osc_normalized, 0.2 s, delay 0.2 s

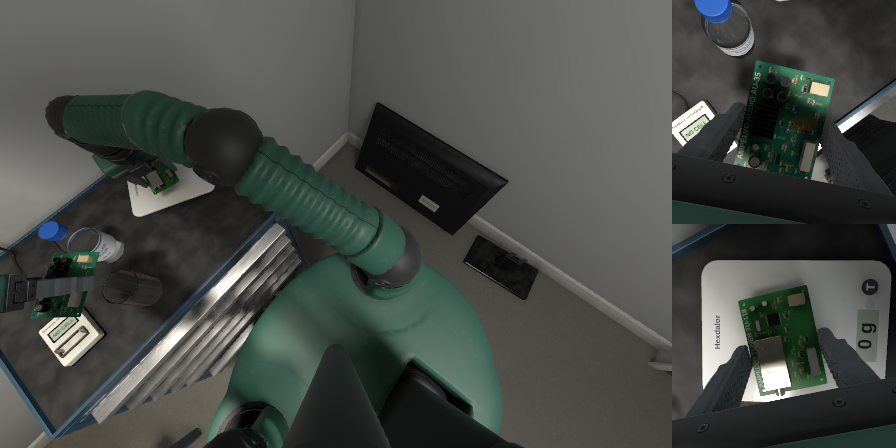R 659 -50 225, 25 -7 -96, -25 -97 0, 69. L 473 189 370, 17 -20 -97, -77 -64 0, 79. Base. Head -52 69. Camera 69 -43 819, 22 -29 -93, -79 -61 0

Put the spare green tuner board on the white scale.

[-0.001, -0.001, -0.006, 0.000, 0.000, 0.000, -0.05, 0.000, 0.000, 0.000, 0.000, 0.000, 0.000, -0.24, 0.000, 0.000, 0.000, 0.000, 0.000]
